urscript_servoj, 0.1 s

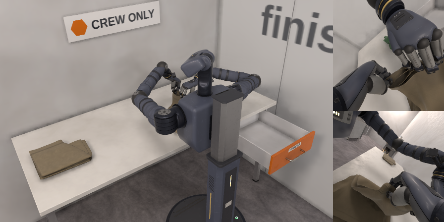R joints 61 70 -56 120 122 -57 -46, 412 -158 958, 3 33 -95, 9 94 33, 0, tips 12 50 120, 22 60 126, 2 63 128, -12 53 122, -27 54 110. L joints 84 -4 -70 63 88 -77 -24, 538 -160 956, 0 9 -100, -4 99 9, 0, tips 18 -50 121, 22 -58 127, 4 -53 124, -13 -49 121, -28 -51 109. Torso joints 609. Base. Camera -930 855 1877, 72 -46 -51, -56 -83 -4
servoj([1.0575, 1.2239, -0.9783, 2.0989, 2.1302, -0.9890, -0.8050]) # right
rq_move(255) # right
set_thumb([0.012, 0.050, 0.120]) # right
set_index([0.022, 0.060, 0.126]) # right
set_middle([0.002, 0.063, 0.128]) # right
set_ring([-0.012, 0.053, 0.122]) # right
set_little([-0.027, 0.054, 0.110]) # right
servoj([1.4672, -0.0618, -1.2152, 1.0981, 1.5295, -1.3355, -0.4223]) # left
rq_move(255) # left
set_thumb([0.018, -0.050, 0.121]) # left
set_index([0.022, -0.058, 0.127]) # left
set_middle([0.004, -0.053, 0.124]) # left
set_ring([-0.013, -0.049, 0.121]) # left
set_little([-0.028, -0.051, 0.109]) # left
set_torso([0.609])
set_base([0.000, 0.000, 0.0000])

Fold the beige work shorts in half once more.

servoj([0.9689, 1.2871, -0.9748, 2.0730, 2.1984, -0.9654, -0.9615]) # right
set_thumb([0.021, 0.080, 0.100]) # right
set_index([0.020, 0.032, 0.113]) # right
set_middle([0.005, 0.044, 0.119]) # right
set_ring([-0.012, 0.051, 0.121]) # right
servoj([1.4991, -0.1108, -1.3389, 1.0273, 1.6056, -1.2420, -0.4363]) # left
set_thumb([0.021, -0.080, 0.100]) # left
set_index([0.019, -0.030, 0.113]) # left
set_middle([0.005, -0.044, 0.119]) # left
set_base([0.000, 0.000, 0.0002])
